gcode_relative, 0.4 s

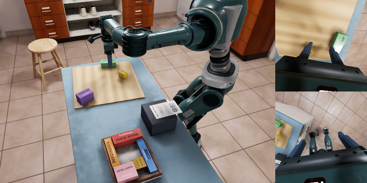R 404 -102 1165, 0 0 -100, 0 -100 0, 110. L 447 320 950, 0 0 -100, 59 -80 0, 57. Base. Camera -123 1100 1560, 35 -67 -65, -88 -47 1

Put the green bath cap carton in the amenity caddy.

T2 G91 G1 X39.0 Y-44.4 Z-14.3 A-0.1 B-0.3 C-1.2 S56.9
